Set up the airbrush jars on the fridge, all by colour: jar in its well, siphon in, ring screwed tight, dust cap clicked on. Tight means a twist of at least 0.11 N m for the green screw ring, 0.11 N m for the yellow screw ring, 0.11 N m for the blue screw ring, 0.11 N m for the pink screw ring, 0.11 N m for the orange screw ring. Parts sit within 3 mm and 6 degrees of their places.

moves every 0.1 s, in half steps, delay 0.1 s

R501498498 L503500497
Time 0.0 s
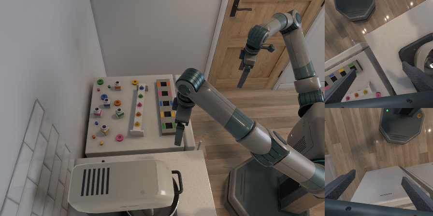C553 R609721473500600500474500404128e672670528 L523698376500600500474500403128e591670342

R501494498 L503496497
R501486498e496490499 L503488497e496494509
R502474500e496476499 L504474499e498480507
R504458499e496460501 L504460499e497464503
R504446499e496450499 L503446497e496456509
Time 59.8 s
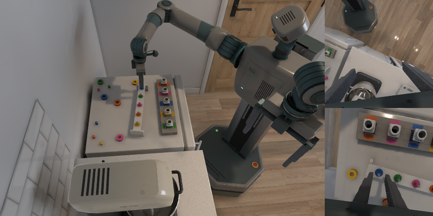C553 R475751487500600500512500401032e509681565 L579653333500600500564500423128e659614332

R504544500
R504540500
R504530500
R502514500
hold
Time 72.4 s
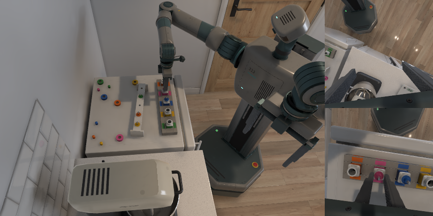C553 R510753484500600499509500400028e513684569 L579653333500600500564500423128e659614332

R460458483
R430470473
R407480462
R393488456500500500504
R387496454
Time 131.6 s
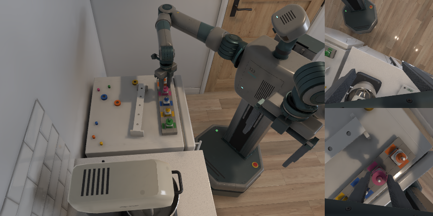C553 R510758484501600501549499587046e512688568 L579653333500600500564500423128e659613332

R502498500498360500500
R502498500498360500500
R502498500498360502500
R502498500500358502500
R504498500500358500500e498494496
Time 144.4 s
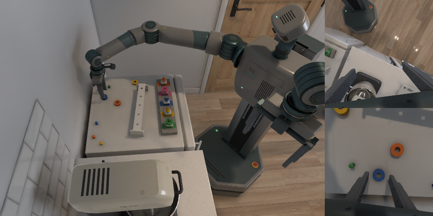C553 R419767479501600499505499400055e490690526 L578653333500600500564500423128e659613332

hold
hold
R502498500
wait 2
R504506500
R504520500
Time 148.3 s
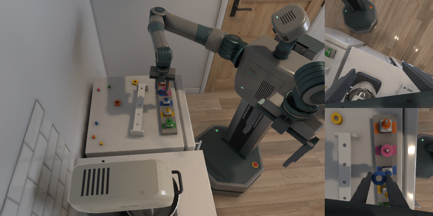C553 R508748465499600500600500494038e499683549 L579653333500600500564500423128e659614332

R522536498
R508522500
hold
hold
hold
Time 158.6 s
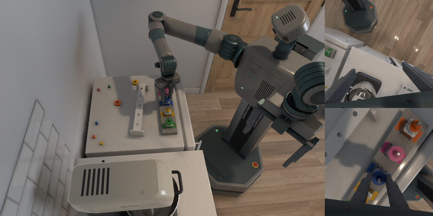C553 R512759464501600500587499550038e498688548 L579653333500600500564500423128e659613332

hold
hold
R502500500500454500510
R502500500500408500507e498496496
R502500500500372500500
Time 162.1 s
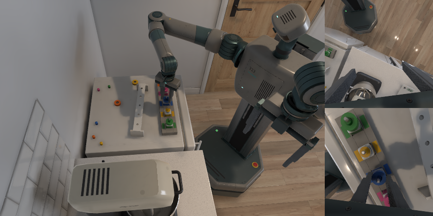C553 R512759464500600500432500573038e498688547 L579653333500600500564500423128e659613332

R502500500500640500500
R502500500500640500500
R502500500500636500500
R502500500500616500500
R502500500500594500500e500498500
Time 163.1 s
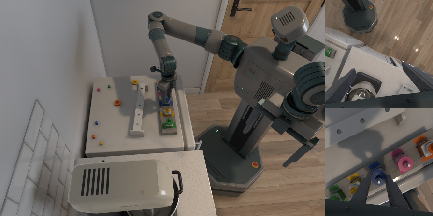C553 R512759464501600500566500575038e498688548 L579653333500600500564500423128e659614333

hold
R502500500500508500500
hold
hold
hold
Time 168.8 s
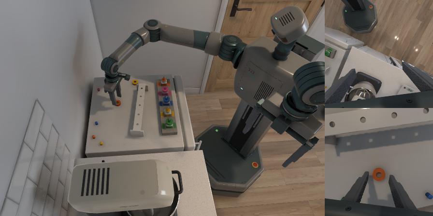C553 R440768468500600500472500404056e493693535 L578653333500600500564500423128e659614333

hold
hold
R504512500
R504524500
R504534500
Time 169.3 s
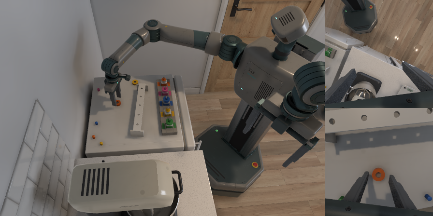C553 R440770468500600500472500404056e493694535 L579653333500600500564500423128e659614333

R504530500
R504520500
hold
hold
R502498500500500500472
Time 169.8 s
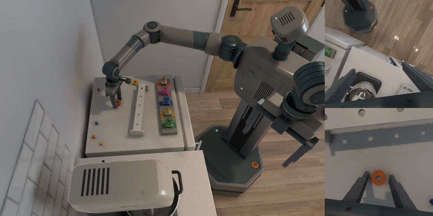C553 R440774468500600500472500404056e493695535 L578653333500600500564500423128e659614333

hold
hold
hold
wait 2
R506484502
R512468504500496500500
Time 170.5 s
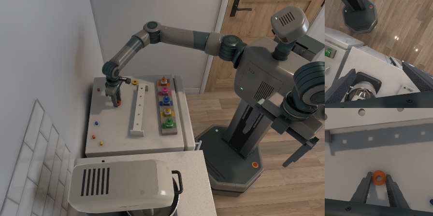C553 R440774468500600500472500404038e493695535 L578653333500600500564500423128e659614333

R536448517500486500500
R561436531500472500500
R587432546500456500500e531474577
R603436554500442500500e541476581
R611442556500432498500
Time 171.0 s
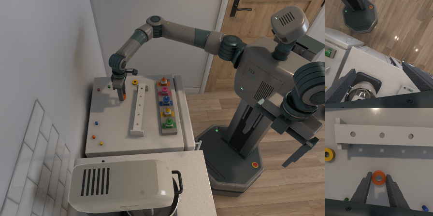C553 R455761476499600499499499400038e498691548 L579653334500600500564500423128e659614332

R615448558500426498500
R617452558502424498500
R619454560502424498500
R621458560502424498500
R621462562500424498500
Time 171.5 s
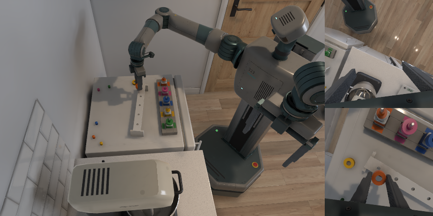C553 R479752488499600499552500414038e510689566 L579653333500600500564500423128e659614332

R621466562500426498500
R621470562502426498500
R619478558502432498500
R611488554502438498500
R587508544500456496500
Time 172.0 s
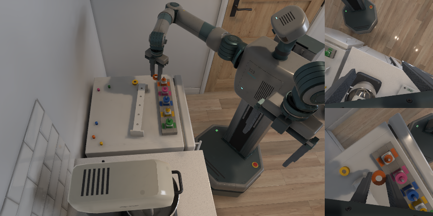C553 R503747500499600499586501450038e524690581 L579653333500600500564500423128e659614332

R560526529500472496500e537510531
R532534515e520512514 Le494504500
R516532506
R506520502500498500500
hold
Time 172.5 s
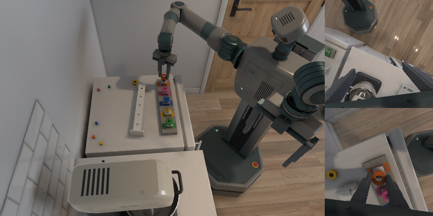C553 R509753503501600500590499457038e530692585 L578653333500600500564500423128e658615332

hold
R504498500
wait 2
R502500500
R502502500500496500500
R502506500
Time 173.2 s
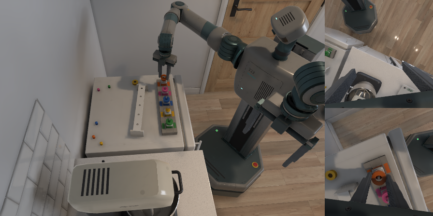C553 R509754503501600499591499458038e530692586 L578653333500600500564500423128e659615332

R502508500
R502512500
R502510500
R502508500
R504506500
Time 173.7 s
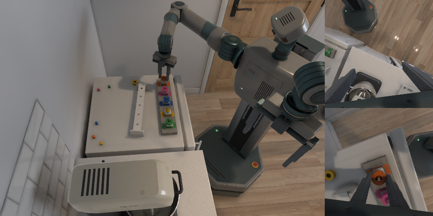C553 R509756503501600500591499459038e530692586 L579653333500600500564500423128e659615332

R504506500
R504506500
R502506500
hold
R502498500
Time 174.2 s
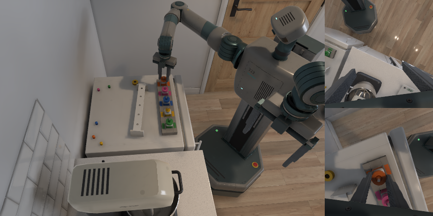C553 R509758503501600499591499459038e530692586 L579653333500600500564500423128e659615332

hold
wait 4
R502498500500506502504
R502498500500544502500
R502498500500590500500
R502498500500622500500
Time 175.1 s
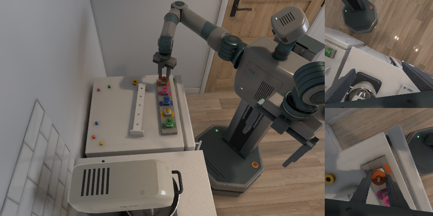C553 R509758503500600499580500440038e531692586 L579653333500600500564500423128e659615332

R502498500500636500500
R502498498500638500500
R502500498500640500500
R502500498500640500500e492502496
R502500500500640500500
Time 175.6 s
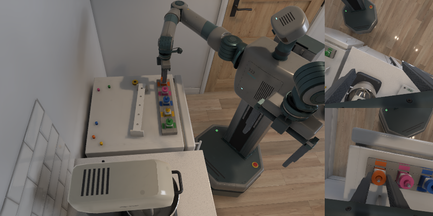C553 R509758503500600500492500400038e530691586 L579653333500600500564500423128e659615332

R502500500500640500500
R502500500500640500500
R502500500500640500500
R502500500500640500500e496506496 Le496500498
R502500500500640500500
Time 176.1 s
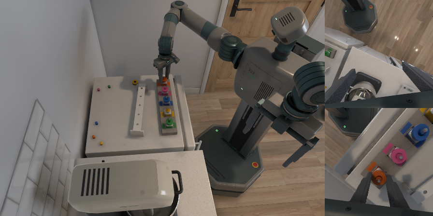C553 R509758503500600500410500456038e530692586 L579653333500600500564500423128e658615333

R502500500500638500500
R502500500500638500500
R502500500500640500500
R502500500500640500500
R502500500500640500500
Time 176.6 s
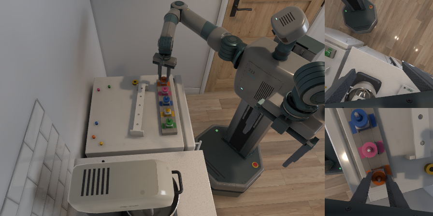C553 R509758503500600500422500562038e530692585 L579653333500600500564500423128e658615332

R502500500502640500500e496504496 Le496498500
R502500500502640500500
R502500500500640500500
R504500500500640502500
R504500500500640502500
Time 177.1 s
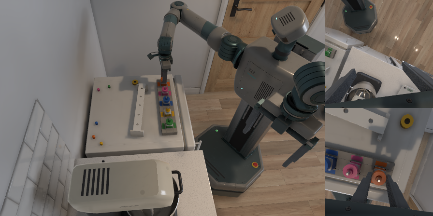C553 R509758503501600500503500600038e530692585 L579653333500600500564500423128e658615332

R502500500500640500500
R502500500500640500500e496502498
R502500500500640500500
R502500500500640500500
R502500500500632500500
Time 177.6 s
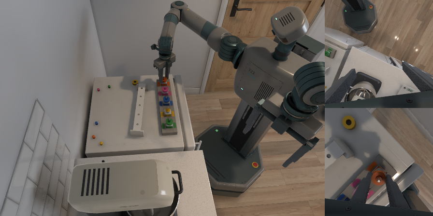C553 R509758503500600500587500549038e530692586 L579653333500600500564500423128e658615333

R502500500500594500500
R502498500500550500500
hold
hold
hold
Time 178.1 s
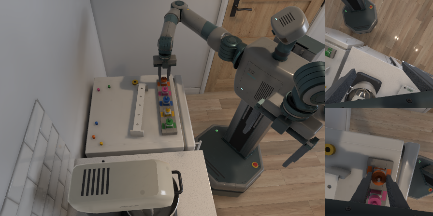C553 R509758503501600500600499510038e530691586 L579653333500600500564500423128e658615333

hold
R502498500500454500510
R502498500500408500507e494506496 Le496500498
R502498500500374500500
R502498498500362502500
R504498500500360502500
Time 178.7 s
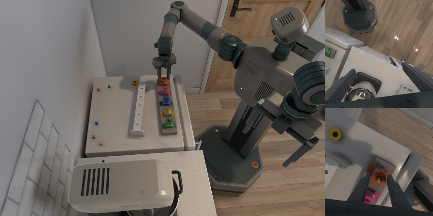C553 R509758503501600500582499557045e530692585 L578653333500600500564500423128e658615332

R504498500500360500500
R502498500500360500500
R502498500500360500500
R502498500498358500500e498506498 Le496498500
R502496500498358500500
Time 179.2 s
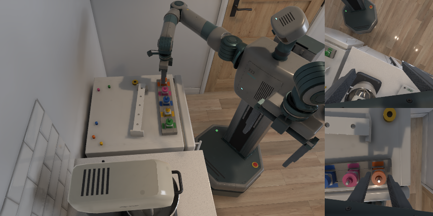C553 R509759503500600501493499600045e530692585 L579653333500600500564500423128e658615332

R502496500500358500500
R504498500500360502500
R504498498500360502500
R502498498500360500500
R502498500500360500500
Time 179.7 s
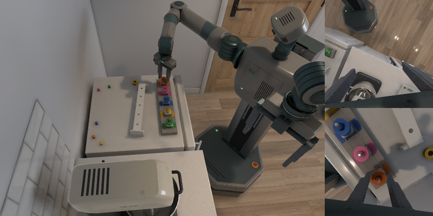C553 R509758503499600500410499544045e530692585 L579653333500600500564500423128e659615332

R502498500500360500500e498502500
R502498500500360500500
R504498500500358500500
R502496500500358500500
R502496500500374500487
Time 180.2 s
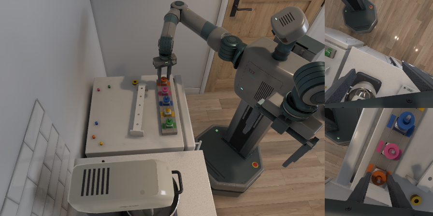C553 R509758503499600500423500437045e530692586 L579653333500600500564500423128e658615333

R502498500500448500500e496506498 Le496500498
R502498500500532500500
R502500500500594500500
R502500500500620500500
R502500500500626500500
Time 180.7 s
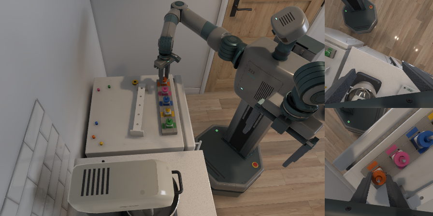C553 R509758503500600500420500441038e530692586 L579653333500600500564500423128e658615332

R502500500500628500500
R502500500500628500500
R502500500500628500500
R502500500500628500500e496506498 Le496498500
R502500500500628500500
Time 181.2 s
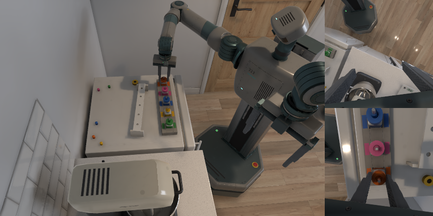C553 R509758503500600500405500530038e530692585 L579653333500600500564500423128e658615332

R502500500500628500500
R502500500500628500500
R502500500500628502500
R502500500502628502500
R502500500502628500500
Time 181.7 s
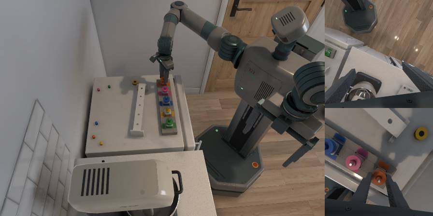C553 R509759503500600500478500597038e530692585 L579653333500600500564500423128e659615332

R502500500500628500500
R502500500500628500500e498504498
R502500500500628502500
R502500500500628500500
R502500500500628500500
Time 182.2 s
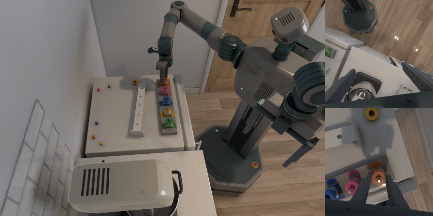C553 R509759503501600500558500581038e530692585 L579653333500600500564500423128e658615333

R502500500500628500500
R502500500502620500500
R502500500500586500500
hold
R502500500500516502500
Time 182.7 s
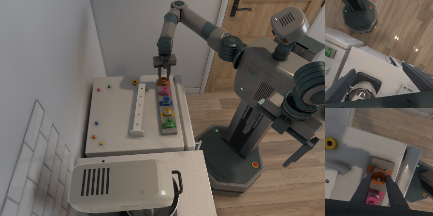C553 R509759503501600500599499513038e530691586 L579653333500600500564500423128e658615333

hold
hold
hold
R502500500500452500510
R502500500500406500508
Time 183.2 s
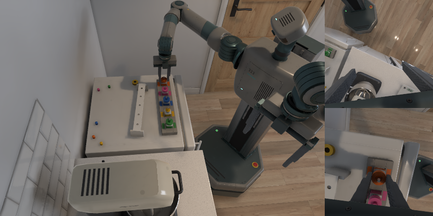C553 R509759503501600500600499510038e530691586 L579653333500600500564500423128e658615333

R502500500500372500500
R502498500500362502500
R504496500500360502500
R504496500500360502500
R502496500500360500500
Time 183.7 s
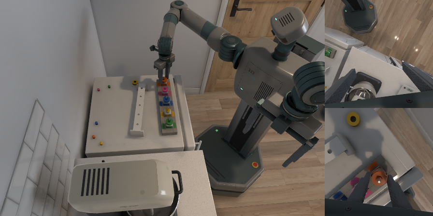C553 R509759503500600500543500590046e530691585 L579653333500600500564500423128e658615333

R502498500500358500500e496504498
R502498500500358500500
R502498500500358500500
R502498500500360500500
R502498500500360500500
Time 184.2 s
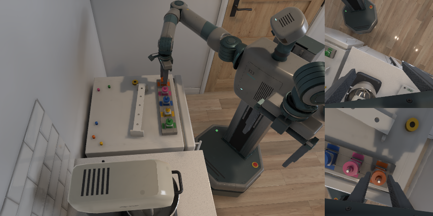C553 R509759503500600501453499588046e530691585 L578653333500600500564500423128e658615333

R502498500500360500500
R502498500500360500500e500506500 Le496502498
R502496500500360500500
R502496500500360500500
R504498500500358500500
